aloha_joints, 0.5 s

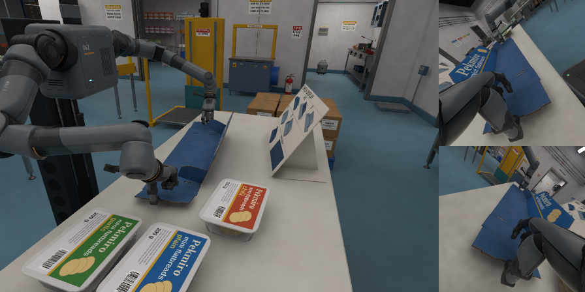R joints 4 53 -5 97 96 -80 -73, 473 -334 22, 2 13 -99, 16 98 13, 30, tips 17 14 109, 27 77 109, 6 44 75, -13 40 66. L joints 30 79 -49 94 128 -57 -85, 487 322 20, 3 -13 -99, -11 99 -13, 32, tips 17 -12 110, 27 -77 109, 6 -44 75, -13 -41 67. Torso joints 713. Base. Camera 717 -943 476, -11 90 -42, 99 13 3
[0.530, 1.375, -0.861, 1.634, 2.237, -0.991, -1.489, 0.33, 0.017, -0.012, 0.110, 0.027, -0.077, 0.109, 0.006, -0.044, 0.075, -0.013, -0.041, 0.067, 0.077, 0.933, -0.086, 1.691, 1.675, -1.401, -1.276, 0.31, 0.017, 0.014, 0.109, 0.027, 0.077, 0.109, 0.006, 0.044, 0.075, -0.013, 0.040, 0.066, 0.713, 0.000, 0.000, 0.000]

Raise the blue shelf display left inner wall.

[0.535, 1.375, -0.859, 1.650, 2.242, -0.988, -1.473, 0.15, 0.019, -0.021, 0.105, 0.027, -0.077, 0.109, 0.006, -0.044, 0.074, -0.013, -0.041, 0.067, 0.077, 0.931, -0.087, 1.704, 1.683, -1.401, -1.263, 0.14, 0.019, 0.020, 0.106, 0.027, 0.077, 0.109, 0.006, 0.044, 0.075, -0.013, 0.040, 0.067, 0.713, 0.000, 0.000, 0.000]
